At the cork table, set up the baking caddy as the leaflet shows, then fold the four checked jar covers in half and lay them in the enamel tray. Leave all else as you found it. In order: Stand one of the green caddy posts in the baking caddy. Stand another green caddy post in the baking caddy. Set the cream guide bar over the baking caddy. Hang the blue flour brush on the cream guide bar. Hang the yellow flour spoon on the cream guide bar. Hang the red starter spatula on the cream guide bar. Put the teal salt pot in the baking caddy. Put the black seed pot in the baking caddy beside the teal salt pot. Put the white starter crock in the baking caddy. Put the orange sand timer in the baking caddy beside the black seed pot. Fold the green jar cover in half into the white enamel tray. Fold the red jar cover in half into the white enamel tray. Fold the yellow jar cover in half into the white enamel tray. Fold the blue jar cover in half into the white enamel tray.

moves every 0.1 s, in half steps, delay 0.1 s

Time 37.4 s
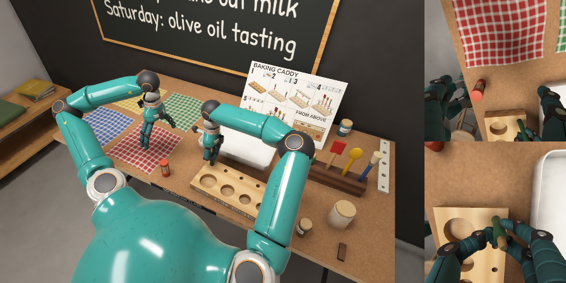C546 R500685411500600503546497589000t500492642i512516647m488497640e555620360 L449668424500600500564500577126t500575645i512426647m488426647e378633415

R503518500t500520489i500469486m500497499
hold
hold
R504512499i500468484
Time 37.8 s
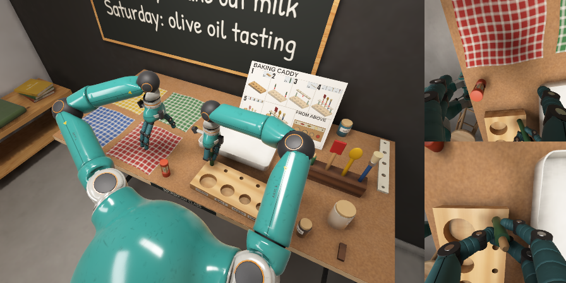C546 R500685411500600503546497589000t500492642i512516648m488497641e555620360 L449668424500600500564500577126t500575645i512426647m488426647e378633415

R504508499t500515492i500475489m500497498
R503504500t500505498i500491498m500499500
R503502500t500499500i500501500m500501500
Rt500498500i500502500m500502500
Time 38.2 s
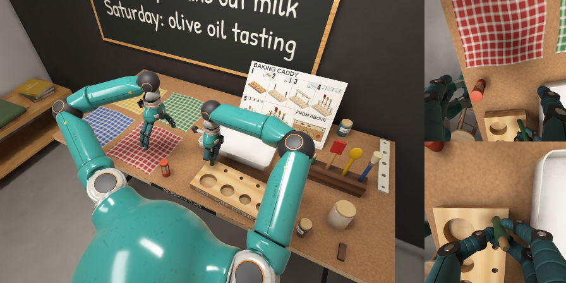C546 R500685411500600503546498589000t500491642i512517648m488498642e555620360 L449668424500600500564500577126t500575645i512426647m488426647e378633415

Rt500497500i500503499m500504500
Rt500497500i500503500m500505501 L500500500
Rt500486502i500510499m500522504
Rt500485503i500510499m500524505
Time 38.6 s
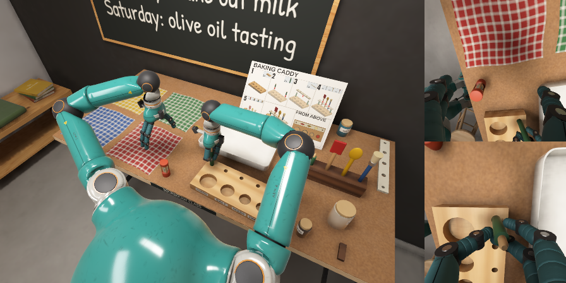C546 R501686411500600502546498589007t500487642i512521648m488502642e555620360 L449668424500600500564500577126t500575645i512426647m488426647e378633415

Rt500487503i500506499m500522504
Rt500496501i500499499m500510502
R500496500t500494501i500502500m500509501
R500490500t500495500
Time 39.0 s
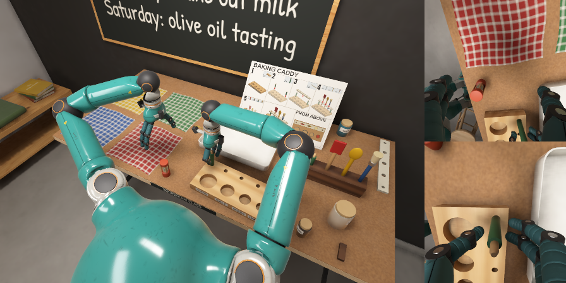C546 R501686411501600502546498589035t500474645i512528647m488524646e555620360 L449668424500600500564500577126t500575645i512426647m488426647e378633415

R500476500t500495500i500503500m500505500
R500462500
R500452500
R500450500m500501500
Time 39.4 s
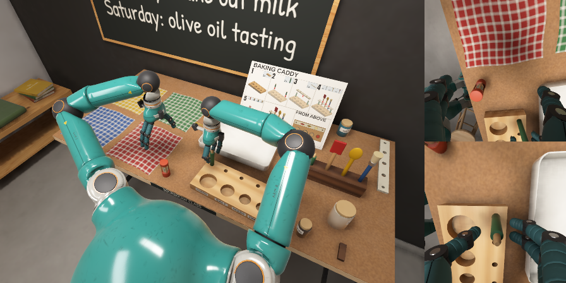C546 R501679411500600502546498589044t500469645i512530647m488530647e555618359 L449668424500600500564500577126t500575645i512426647m488426647e378633415

R501452502
R501458502
R500472500
R500486500
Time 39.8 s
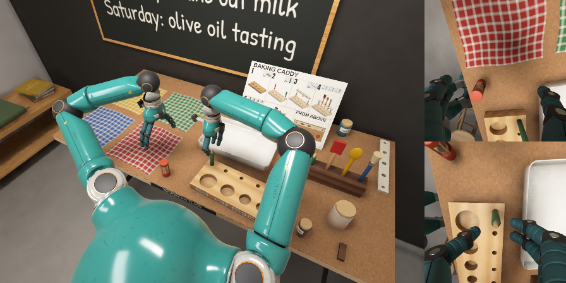C546 R501669411500600502546498589045t500468645i512530647m488530647e553615358 L449668424500600500564500577126t500575645i512426647m488426647e378633415

hold
hold
R500500500
hold
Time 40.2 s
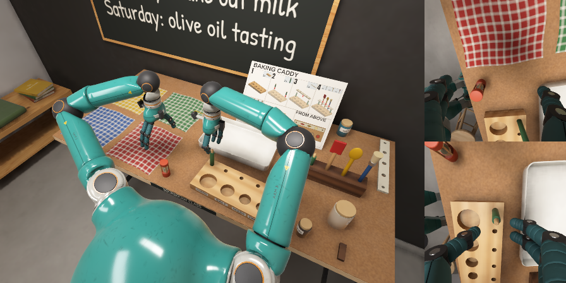C546 R501668411500600502546498589045t500468645i512530647m488530647e553614358 L449668424500600500564500577126t500575645i512426647m488426647e378633415

hold
hold
hold
hold
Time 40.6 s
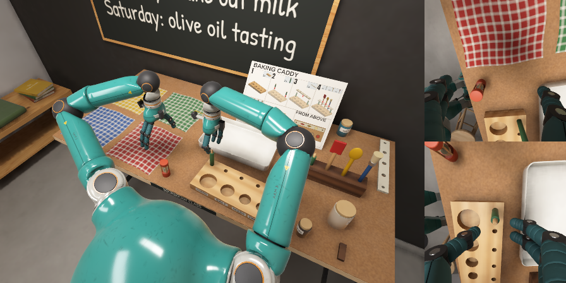C546 R501668411500600502546498589045t500468645i512530647m488530647e553614358 L449668424500600500564500577126t500575645i512426647m488426647e378633415

hold
hold
R506500501i500499500e501492494
R517498499t500505499i500496499m500496499e509494493
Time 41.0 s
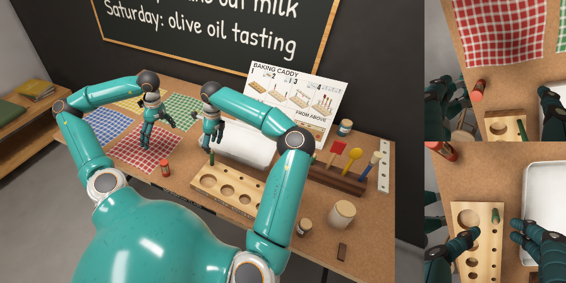C546 R501668411500600502546498589045t500468645i512530647m488530647e553614357 L449668424500600500564500577126t500575645i512426647m488426647e378633415

R540498499t500502500i500498500m500498500e526500488
R563498499t500506499i500495499m500495499
R577498498t500499500i500500501m500501500
R584494498t500499500i500501500m500500501
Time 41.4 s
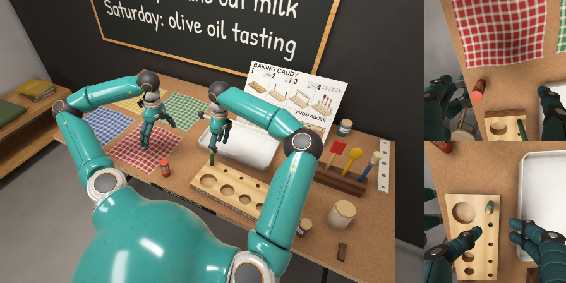C546 R511668411500600502546498589037t500473645i512527646m488527646e561615353 L449668424500600500564500577126t500575645i512426647m488426647e378633415

R587494498m500501501
R587496498497500500500e542504470
R587496498
R587496498
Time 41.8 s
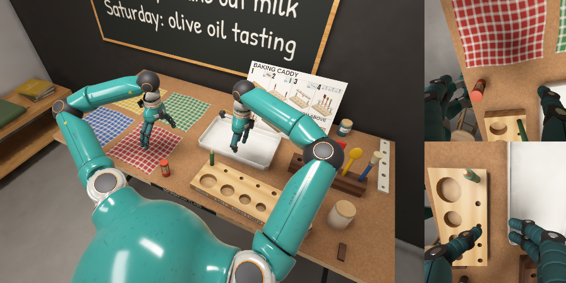C546 R530667410500600501546499589040t500471645i512528646m488528647e571616347 L449668424500600500564500577126t500575645i512426647m488426647e378633415

R587496498i500499500
R588496500
R587496498
R587496498e524506476
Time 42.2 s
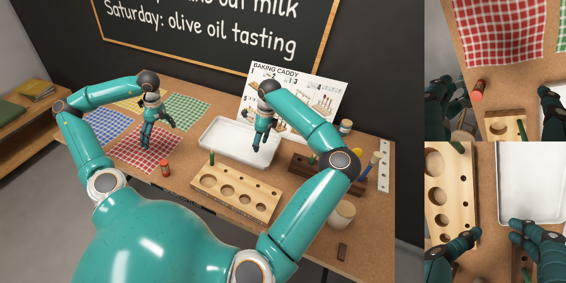C546 R549666410500600501546499589040t500471645i512528646m488528647e579619341 L449668424500600500564500577126t500575645i512426647m488426647e378633415

R587496498499500498500e518502478
R587494498t500502501i500498500m500498500
R582498498t500503499i500497499m500496499
R575500495t500502500i500499500m500498500
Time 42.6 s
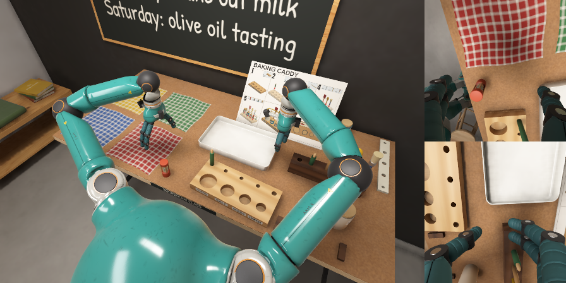C546 R566665410500600500546500589039t500471645i512527646m488528647e582620338 L449668424500600500564500577126t500575645i512426647m488426647e378633415

R564502494
R558502493
R555504493
R555504493
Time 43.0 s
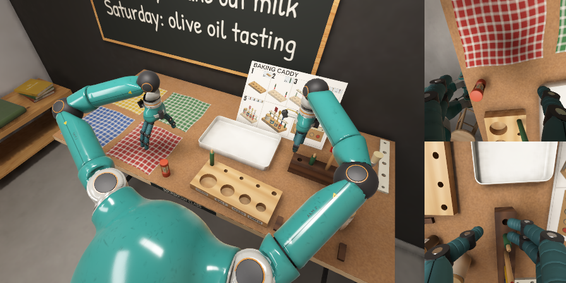C546 R582665408500600500546500589036t500473645i512526646m488526647e586623335 L449668424500600500564500577126t500575645i512426647m488426647e378633415

R555504493
R552506492e505502496
R545510493
R536516495
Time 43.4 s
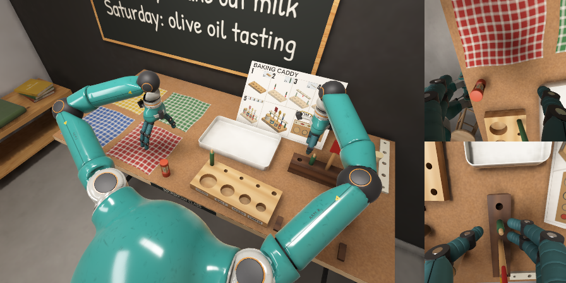C546 R594667406500600500546500589036t500473645i512526646m488526647e588624334 L449668424500600500564500577126t500575645i512426647m488426647e378633415

R523526497
R512536499
R502542499
R499544498
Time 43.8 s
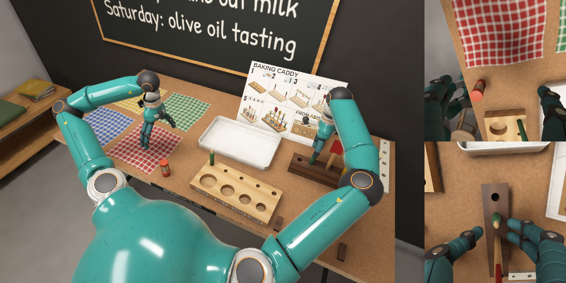C546 R598673406500600500546500589036t500473645i512526646m488526647e590628333 L449668424500600500564500577126t500575645i512426647m488426647e378633415

R500540500
R500536500
R500524500
R500512500
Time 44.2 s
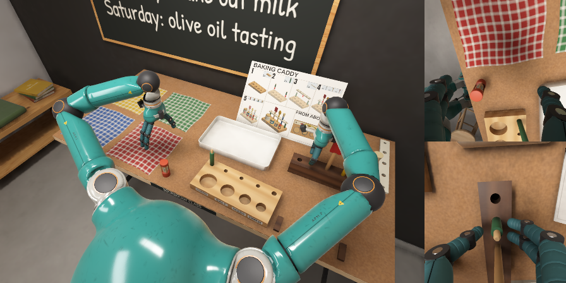C546 R598681406500600500546500589036t500473645i512526646m488526647e592631332 L449668424500600500564500577126t500575645i512426647m488426647e378633415

hold
hold
hold
Rt500504500i500495500m500495500
hold
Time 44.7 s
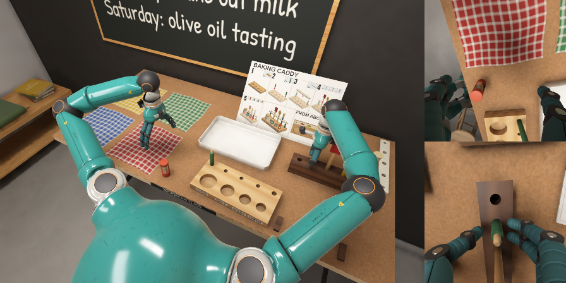C546 R598682406500600500546500589035t500474645i512526646m488525647e592631332 L449668424500600500564500577126t500575645i512426647m488426647e378633415

Rt500504500m500495500
Rt500504500i500495500m500495500
Rt500504500i500496500m500495500
Rt500504500i500496500m500495500
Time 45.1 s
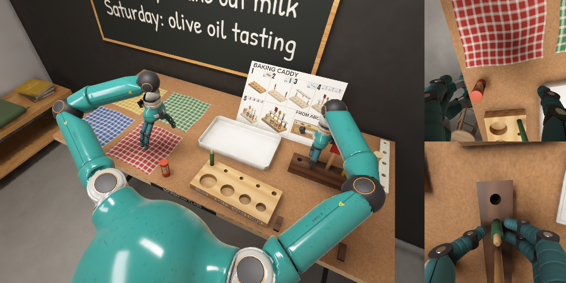C546 R598682406500600500546500589023t500479645i512520646m488519647e592631332 L449668424500600500564500577126t500575645i512426647m488426647e378633415

Rt500504500i500495500m500495500
Rt500504500m500495500
Rt500504500i500495500m500494500
Rt500504500i500495500m500494499
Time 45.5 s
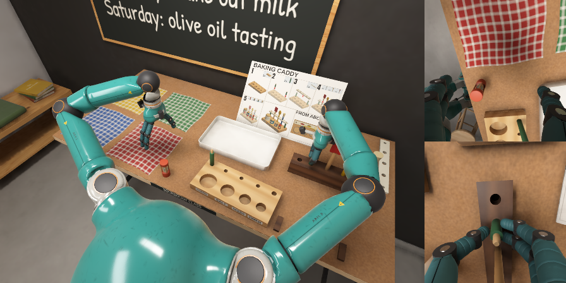C546 R598682406500600500546500589013t500484645i512515646m488513647e592631332 L449668424500600500564500577126t500575645i512426647m488426647e378633415

Rt500504500i500495500m500494499
Rt500499500i500498500m500500499
Rt500510496i500493497m500492497
Rt500520490i500485493m500484493
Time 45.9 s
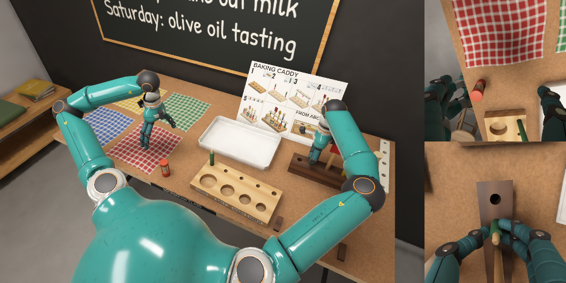C546 R598682406500600501546500589010t500485645i512512647m488511646e592631332 L449668424500600500564500577126t500575645i512426647m488426647e378633415

Rt500524487i500482491m500481491
Rt500518491i500485493m500486494
Rt500518491m500486494
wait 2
R500498500
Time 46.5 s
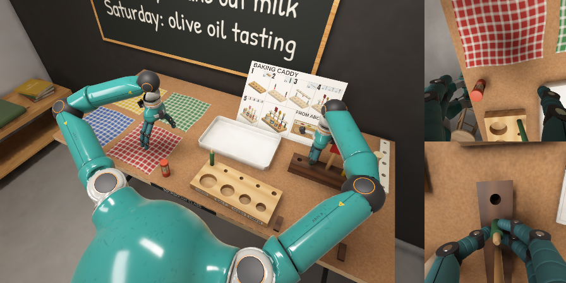C546 R598682406500600501546499589006t500487644i512512646m488509646e592631332 L449668424500600500564500577126t500575645i512426647m488426647e378633415

R500494500
R500484500
R500476500
R500470500e491480505
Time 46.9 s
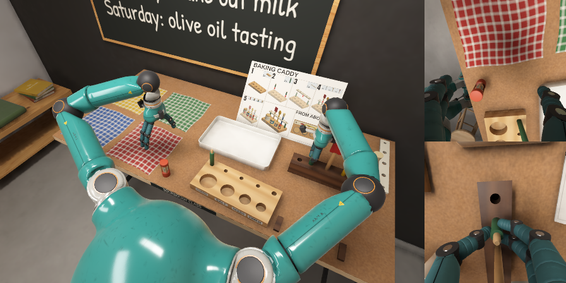C546 R598679406500600501546499589006t500487644i512512646m488509646e591630332 L449668424500600500564500577126t500575645i512426647m488426647e378633415

R500468500
R498464501
R500466500
R500466500
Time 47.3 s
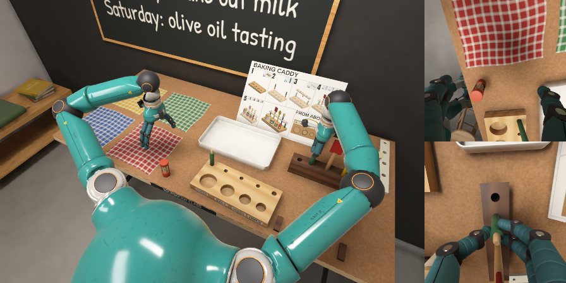C546 R598672406500600501546499589006t500487644i512512646m488509646e589627333 L449668424500600500564500577126t500575645i512426647m488426647e378633415

R499468498
R493470498
R482474493
R463480481
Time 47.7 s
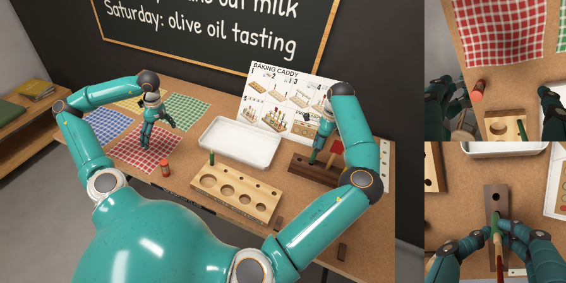C546 R596665405500600501546499589006t500487644i512512646m488509646e588624333 L449668424500600500564500577126t500575645i512426647m488426647e378633415

R444488470
R433494463498500501500
R431500457e512486460
R435506452t500521490i500482492m500484493e513486457
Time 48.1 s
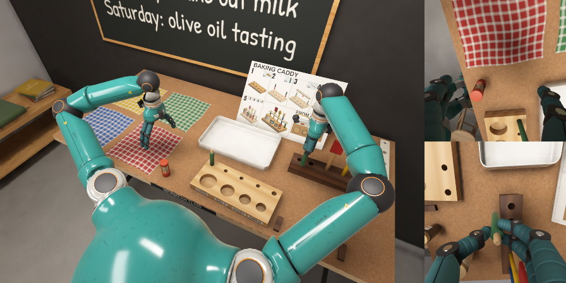C546 R583664397500600500546500589006t500487644i512512646m488509646e591621325 L449668424500600500564500577126t500575645i512426647m488426647e378633415

R434506447t500523488i500480491m500482492
R436508446t500526486i500478489m500480490
R436508446t500525486
R438508447
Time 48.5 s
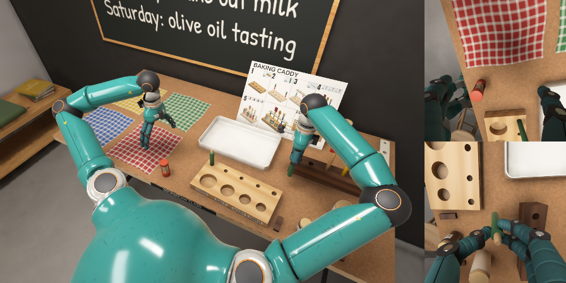C546 R569666386500600500546500589005t500488644i512511646m488509646e594620317 L449668424500600500564500577126t500575645i512426647m488426647e378633415

R444510450e504492472
R454516460
R466522473t500523488i500480490m500482491
R482528486t500520490i500482492m500484493
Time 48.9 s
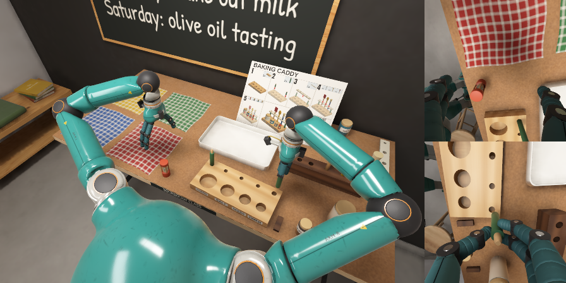C546 R559669377500600500546500589005t500488644i512511646m488509646e594619313 L449668424500600500564500577126t500575645i512426647m488426647e378633415

R494532495t500517492i500484493m500486494
R500524500
R501512502
R500504500
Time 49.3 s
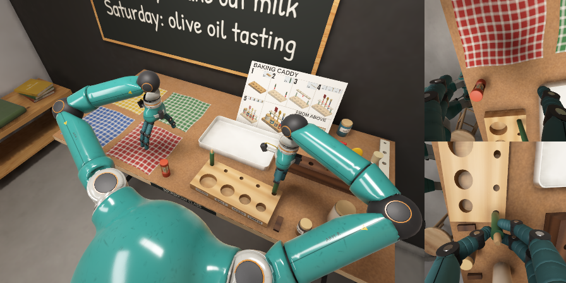C546 R558674376500600500546500589006t500487644i512512646m488509646e595621313 L449668424500600500564500577126t500575645i512426647m488426647e378633415

hold
hold
R502502499503500500500
R500504497
R502504496504500499500
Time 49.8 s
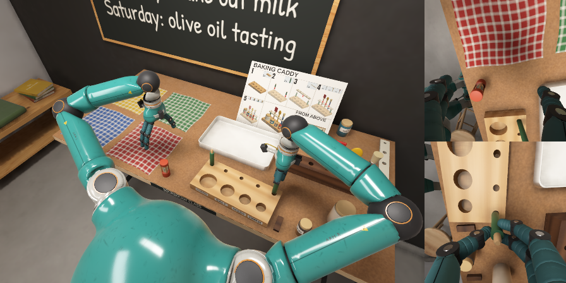C546 R558675376500600501546499589006t500487644i512512646m488509646e596621312 L449668424500600500564500577126t500575645i512426647m488426647e378633415

R503506498506500501500
R502508499
R499508498503500500500
R500508500
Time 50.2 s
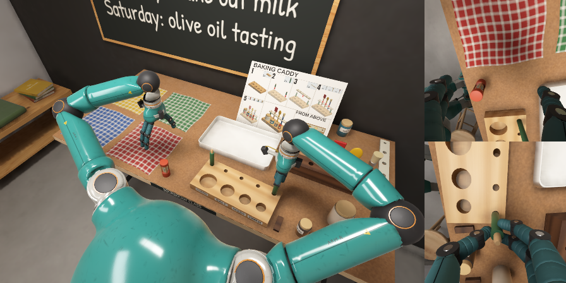C546 R558676376500600504546497589006t500487644i512512646m488509646e597622310 L449668424500600500564500577126t500575645i512426647m488426647e378633415

R500508500
R500508500
R500506500
R500506500
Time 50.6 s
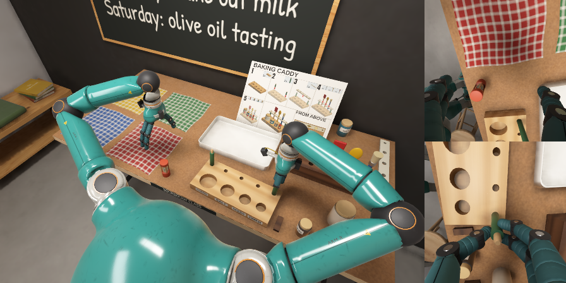C546 R558678376500600504546496589006t500487644i512512646m488509646e597623310 L449668424500600500564500577126t500575645i512426647m488426647e378633415

hold
R500502500
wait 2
R500502500
R500506500
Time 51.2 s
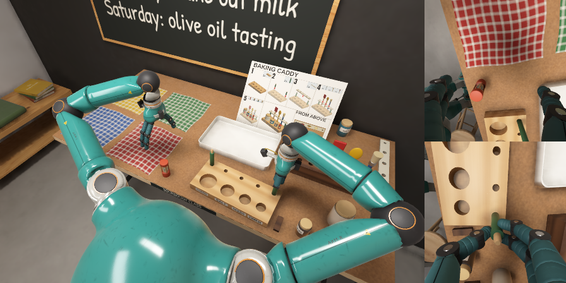C546 R558679376500600504546496589006t500487644i512512646m488509646e597623310 L449668424500600500564500577126t500575645i512426647m488426647e378633415

R500510500
R500512500
R500512500
R500510500
